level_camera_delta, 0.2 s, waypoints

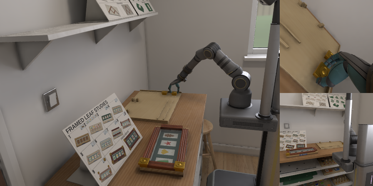R 228 668 1706, 0 100 0, -94 0 34, 39, tips 13 13 104, 18 64 105, 3 64 105. Base. Camera 702, -3 36 93, 100 7 0

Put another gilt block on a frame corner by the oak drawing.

R500483500500500500485t501521495i500486497m500493498 B500500500
